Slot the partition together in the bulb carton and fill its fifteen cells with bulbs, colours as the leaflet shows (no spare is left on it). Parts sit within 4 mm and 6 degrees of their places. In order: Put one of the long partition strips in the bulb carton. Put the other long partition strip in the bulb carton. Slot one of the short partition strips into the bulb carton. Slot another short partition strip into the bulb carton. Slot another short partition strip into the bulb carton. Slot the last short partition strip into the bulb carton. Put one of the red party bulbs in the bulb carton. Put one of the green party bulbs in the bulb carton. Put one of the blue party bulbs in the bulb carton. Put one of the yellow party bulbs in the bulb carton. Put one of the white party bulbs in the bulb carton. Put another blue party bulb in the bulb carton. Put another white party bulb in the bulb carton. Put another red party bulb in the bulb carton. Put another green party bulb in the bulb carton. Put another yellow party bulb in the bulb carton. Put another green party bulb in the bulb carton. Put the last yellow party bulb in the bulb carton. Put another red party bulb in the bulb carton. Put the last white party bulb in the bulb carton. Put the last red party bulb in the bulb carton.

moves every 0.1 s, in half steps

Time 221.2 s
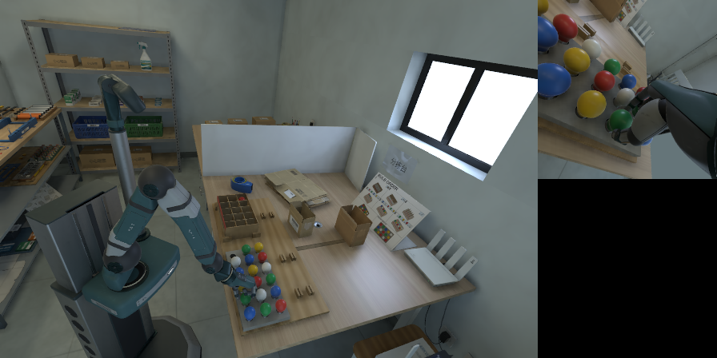C531 R499735413508599494599493510025t515519624i516574625m506544571e429605408

R500484500m500500497
R500464500m500500497
R500436500
R499418502t501508499m500500497
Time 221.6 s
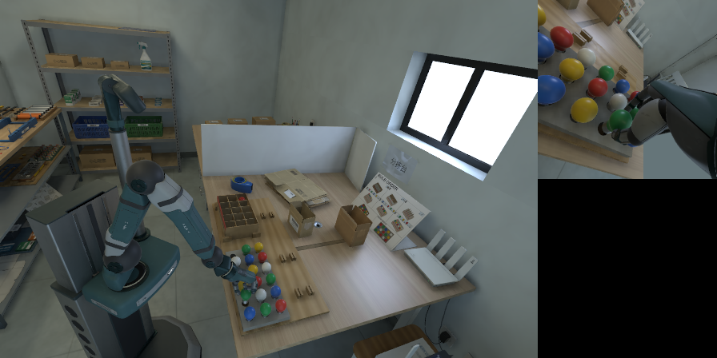C531 R499726413508599494599493510025t515519624i516574625m506544567e422602408

R498416512500498500500
R497428529500492500500
R496450560500484500500m500500497
R493470589500476500500
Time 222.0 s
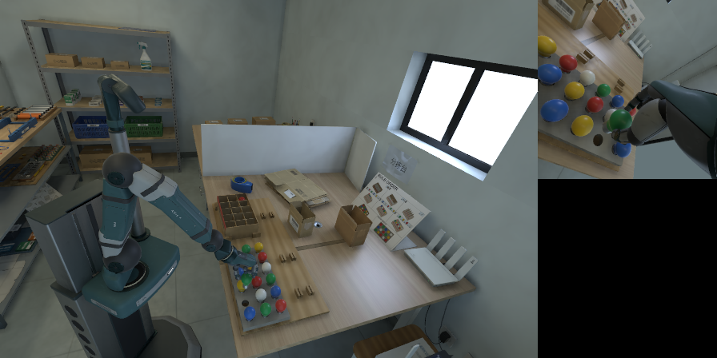C531 R498712421509599494598493519025t515519624i516574626m506544564e407598409

R490486607502472501500
R489496614502470501500m500501499
R489502617502470501500
R490502620500470500500
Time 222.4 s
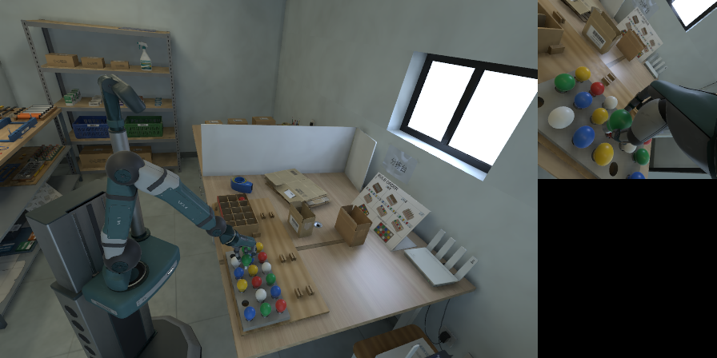C531 R497711444509599496592493539025t515519624i516574626m506545563e407598412

R486502622502472501500
R486500622503472500500
R486502622501472498500
R486502622500474500500
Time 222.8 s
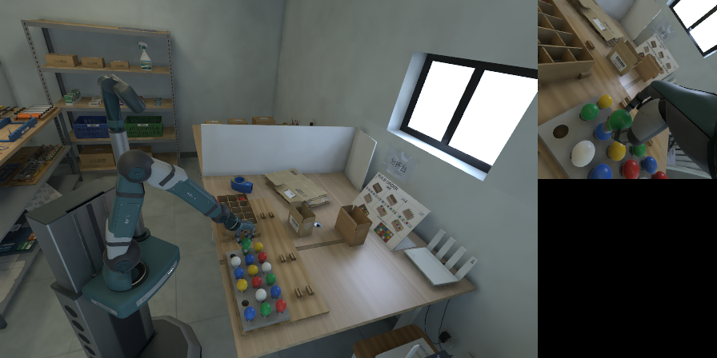C531 R494711468510599497582493556025t515519624i516574626m506545563e411599418

R486502622502476501500
R484502620503476500500
R484502620503478500500
R485502619503478500500
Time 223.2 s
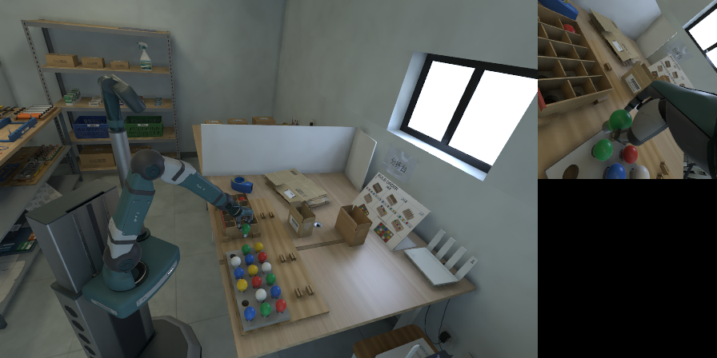C531 R492711492510600499572493569025t516519624i516574626m506545563e416602427

R487502620500480500500
R487500620500480500500
R485502619501482498500
R484502618503484500500
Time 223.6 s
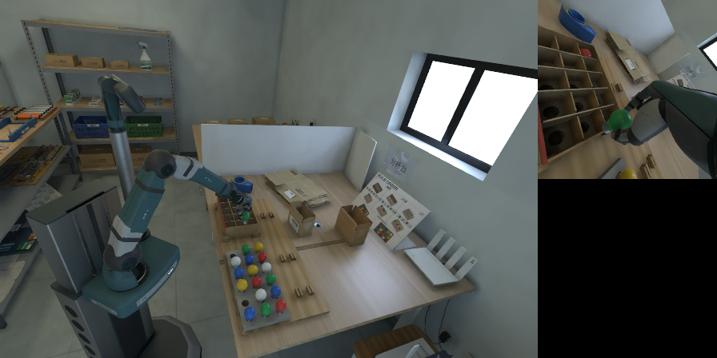C531 R490711516510600500562494579025t515519624i516574626m506545563e421607438

R485502616503484500500
R487502617501484498500
R487502617501486498500
R487500617502486501500
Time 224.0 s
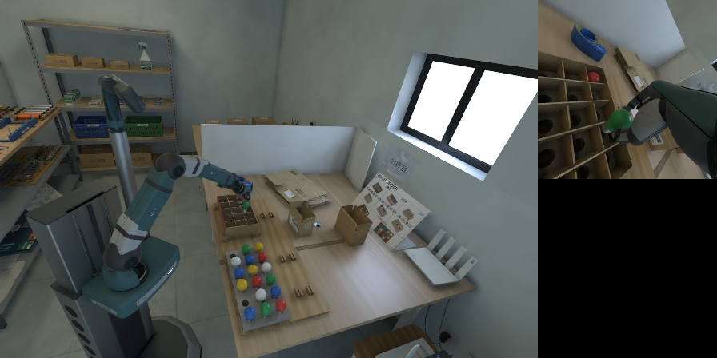C531 R488711541509600502553494585025t516519624i516574626m506545563e424615450

R486502615500488500500
R487504607501488498500
R490518586503492500500
R492532562503494500500
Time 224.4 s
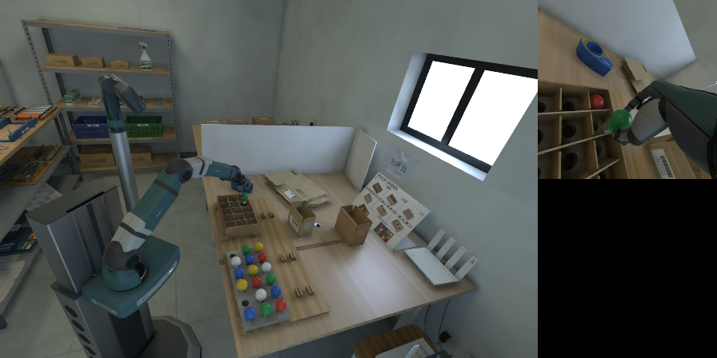C531 R486714561509600502546494588025t516519624i516574626m506545563e427627463

R494540532
R498538512
R500522500
hold
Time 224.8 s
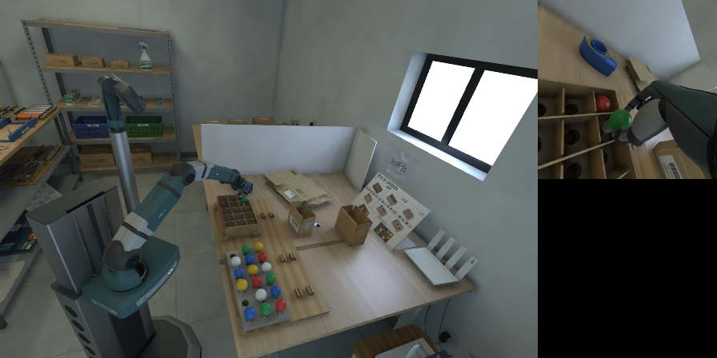C531 R485720564509600503545493589025t516519624i516574626m506545563e428632467

hold
hold
R500514500
R502528501501500498500
R503538500t502507499
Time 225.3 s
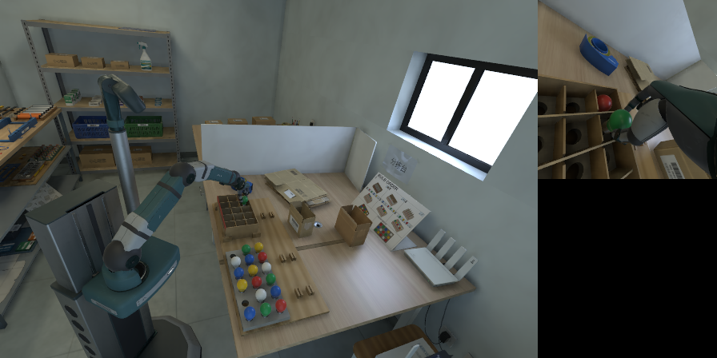C531 R485723564510599503545493589025t516519624i516574626m506545563e429633467

R501540498
R501534498
R500522500
R500510500
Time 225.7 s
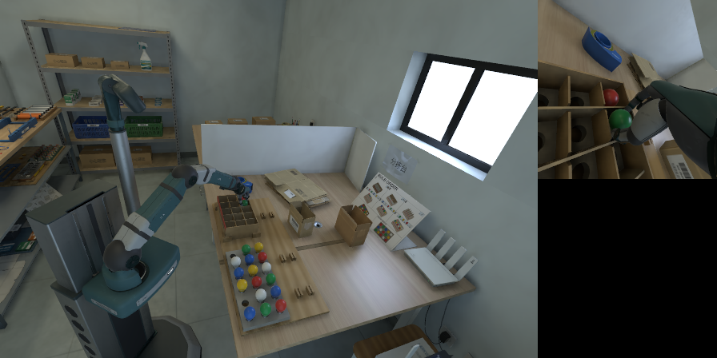C531 R486730564510599504545492589025t517519625i516574626m506545563e430636469

hold
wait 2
Rt500504499i500496499
Rt499500500i500499500
R500498500t500498500i500502500
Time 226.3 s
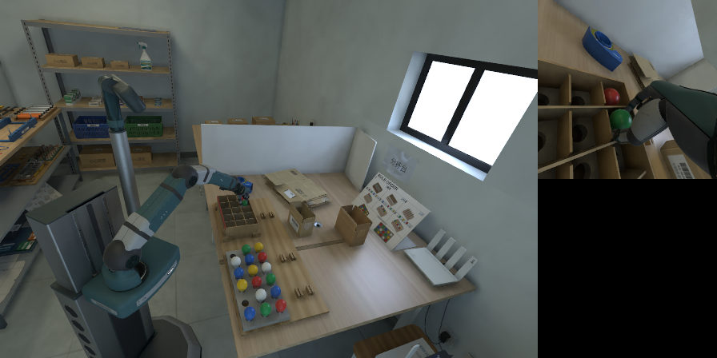C531 R486730564510599504545492589026t517518624i515574625m506545563e430636469

R500496500t500496500i500504500
R500494500
R498492499t500499500i500501500
R500480497t501497500i500503500
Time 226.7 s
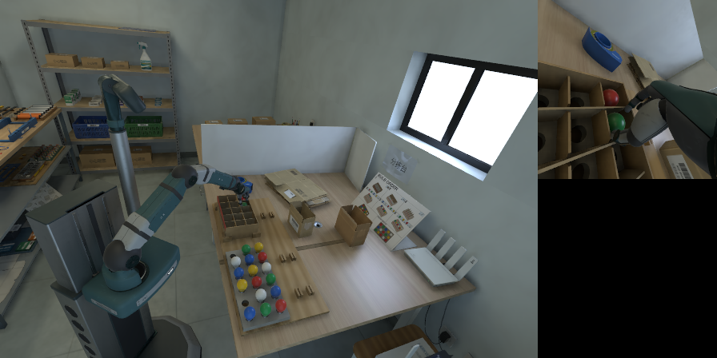C531 R486729564510599504545492589029t516517624i516576625m506545563e430636469

R501468493t501497500i500503500
R502462473500502500500t500498500i500502500m500500502
R502466449500504500500t499500500m500499506
R502478423500508500500
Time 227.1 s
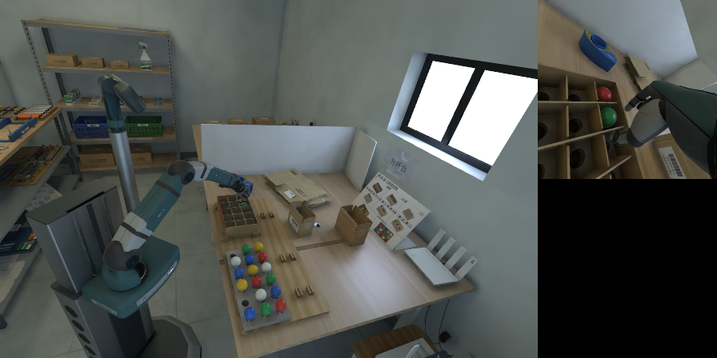C531 R486722556510599504547492588032t517515624i516579625m506544566e428629464

R502490405500508500500t499501500m500500506
R504498393498510499500m500500506
R506500392498510499500t499500500m500500505
R506502392497510500500t499500500
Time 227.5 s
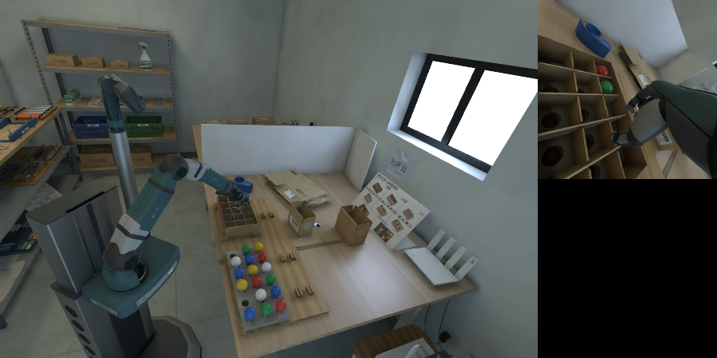C531 R486721534511599503553491584031t516515624i516579625m506544573e426618453

R506502392497512500500m500500502
R506500392497512500500
R507500390497512500500
R507500390497514500500
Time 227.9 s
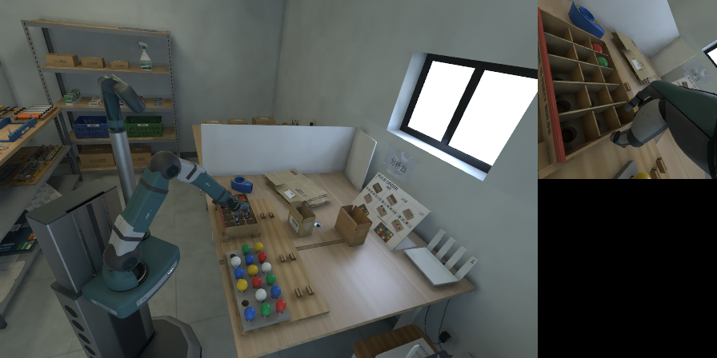C531 R487721512512599501561492579031t515515624i516579625m506544574e423610442

R507502390498514499500
R507502390498514499500
R507500390497516500500
R508500392497518500500
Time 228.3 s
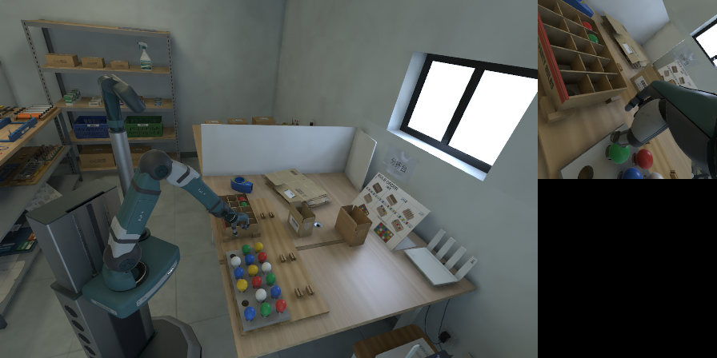C531 R488722489513599499569492572031t515515624i516579625m506544574e420605432

R510500390497518500500
R508500389497520500500
R508502389497520500500
R508506389498522499500
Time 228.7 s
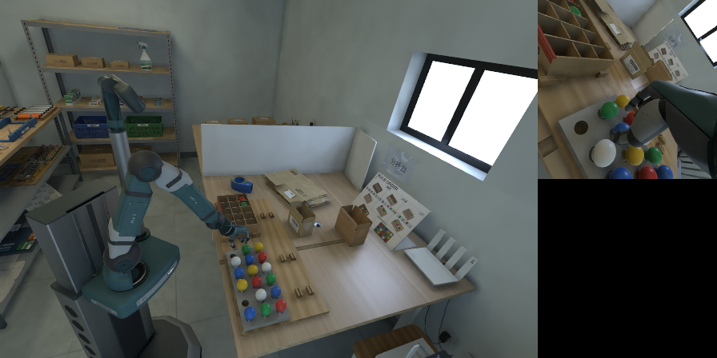C531 R489722466512599496579493561031t515515624i516579625m506544574e416601423

R507510390498524499500
R508518399497522500500
R507526411497520500500
R506528434497516500500
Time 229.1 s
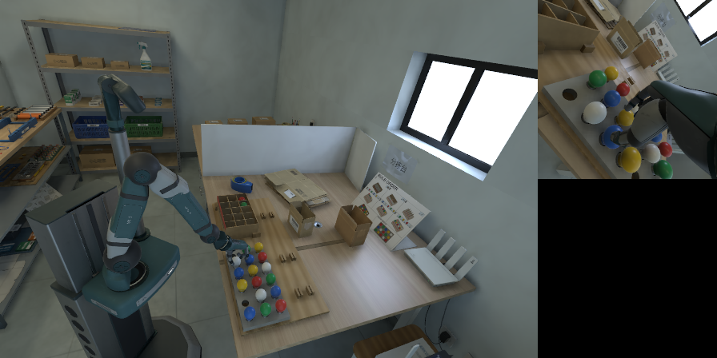C531 R489726447512599493587493548031t515515624i516579625m506544574e416601418

R505522454498510499500
R504510474
R503502490500502500500
hold
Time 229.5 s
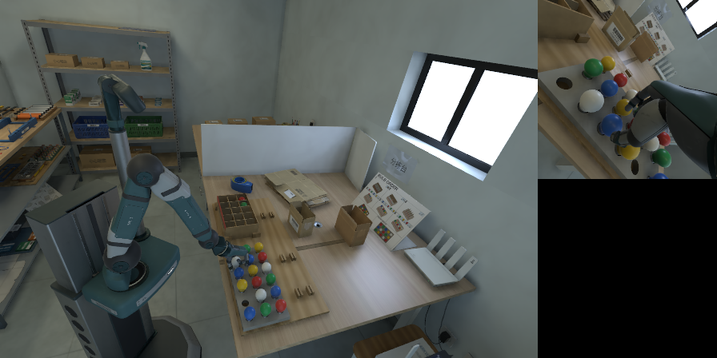C531 R490728443512599493589493545031t515515624i516579625m506544574e418601417

hold
hold
hold
R498514499
R497528500t500505500i500495500
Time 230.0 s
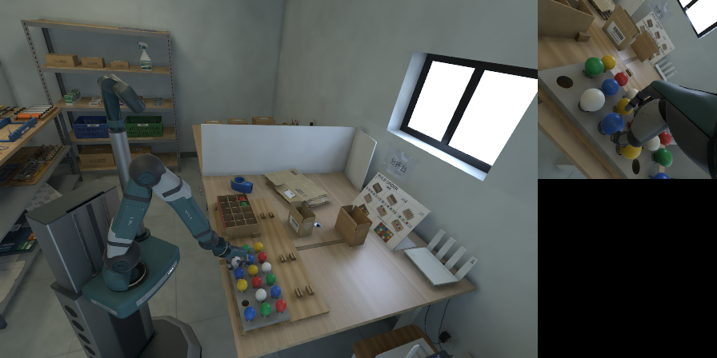C531 R490730443512599493589493545031t515515624i516579625m506544574e420602417

R497534500
R500530500t500505500i500495500
R500518500t500504500i500495500
Rt500501500i500499500
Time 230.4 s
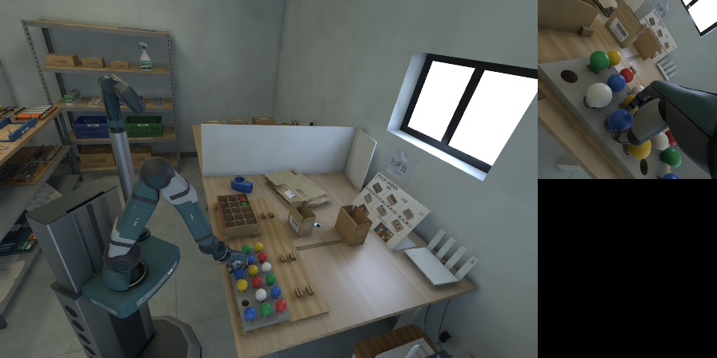C531 R490735443512599493589493545025t515519625i515574626m506544574e425604419

Rt500504499i500495499m500500499
Rt501508499i501492499m500500497
hold
Rt501508499i501492499m500500497
R498500499m500500497
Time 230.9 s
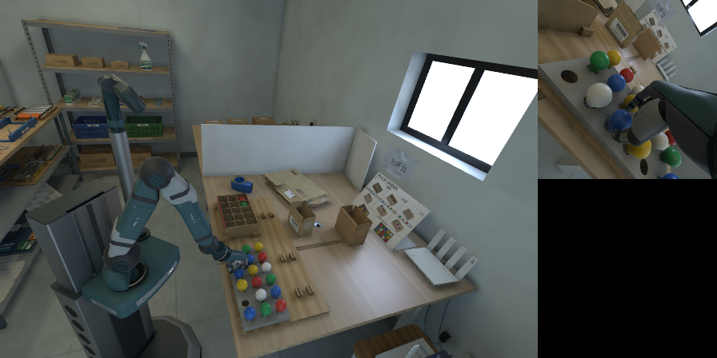C531 R490735443512599493589493545024t515520624i516574626m506544572e425604419

R500486500m500500497
R500466500m500500497
R500438500
R499420502m500500497
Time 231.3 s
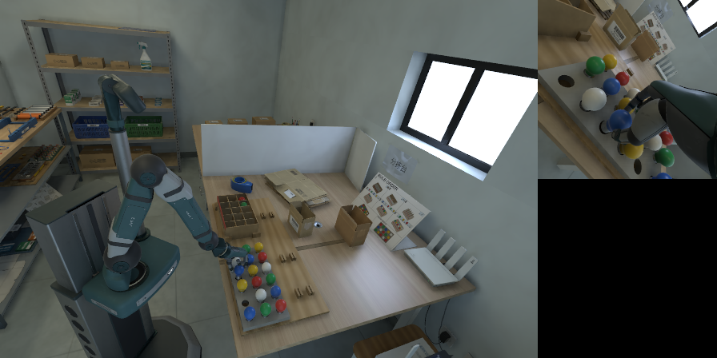C531 R490728443512599493589493545024t515520624i516574626m506544568e418601417

R499418507500498500500
R500428521500494500500
R501448548499486502500t500508499m500500497
R500466577499480502500
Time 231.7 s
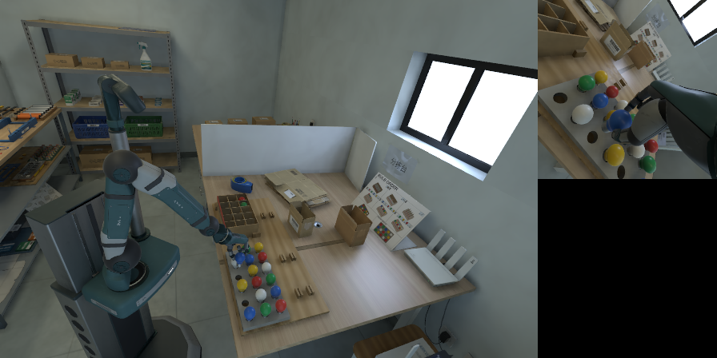C531 R489713448512599493587493549024t515520624i516574626m506544565e405598413

R499482597500478500500
R499494607501476498500m500501499
R499500612501476498500
R498502614502478501500
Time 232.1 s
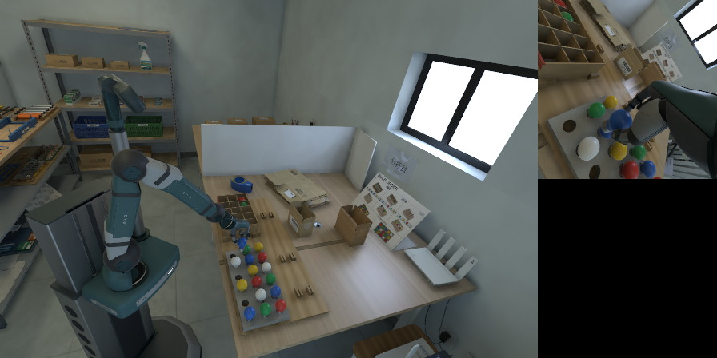C531 R490711469513599495577493563025t515520624i516574626m506545563e409599418

R496502612502478501500
R496500612500480500500
R496500612501480498500
R495502614503482500500
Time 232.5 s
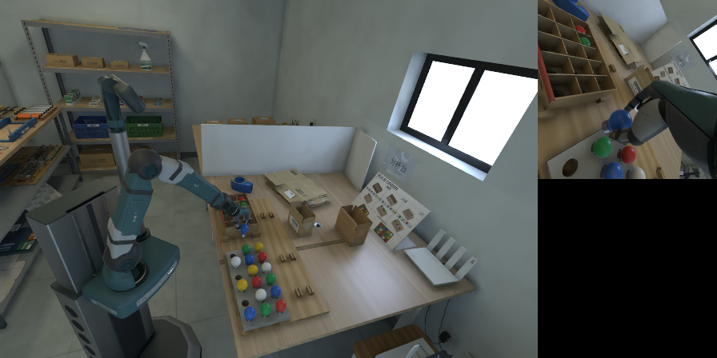C531 R490711491514599496567494574025t515520624i516574626m506545563e415602427

R495502614503482500500
R496502612500484500500
R496500612500484500500
R496500612503486500500
